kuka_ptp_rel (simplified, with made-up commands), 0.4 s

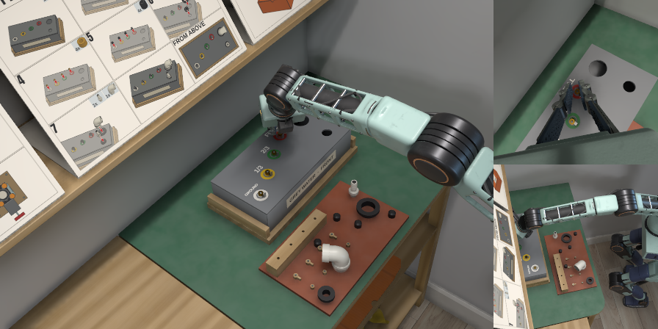R joints -36 51 -27 57 -2 52 45, 754 197 921, 49 -20 -85, -37 -93 1, 17. Torso joints 228. Base. Camera -160 704 1871, 64 -28 -71, -49 -87 -10

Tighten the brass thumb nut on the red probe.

PTP_REL {A1 19.46, A2 -8.08, A3 23.96, A4 10.87, A5 5.71, A6 -12.71, A7 -47.29}
